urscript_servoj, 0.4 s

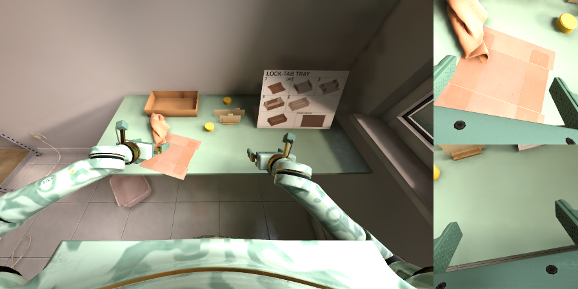R joints 5 30 -33 133 18 -91 -108, 432 -186 922, 77 1 -64, 0 -100 -1, 110. L joints 20 59 -42 127 32 -66 -108, 469 257 926, 74 -13 -66, -17 -99 1, 110. Torso joints 367. Base. Head 0 54. Camera 128 0 1393, 58 0 -81, 0 -100 0
servoj([0.0898, 0.5181, -0.5735, 2.3190, 0.3170, -1.5943, -1.8897]) # right
rq_move(0) # right
servoj([0.3490, 1.0250, -0.7320, 2.2158, 0.5599, -1.1545, -1.8768]) # left
rq_move(0) # left
set_torso([0.367])
set_base([0.000, 0.000, 0.0000])
set_head([0.0005, 0.9484])

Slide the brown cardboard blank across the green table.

servoj([0.0909, 0.5174, -0.5729, 2.3193, 0.3183, -1.5956, -1.8900]) # right
servoj([0.3636, 1.0029, -0.7503, 2.1802, 0.5623, -1.1474, -1.9013]) # left
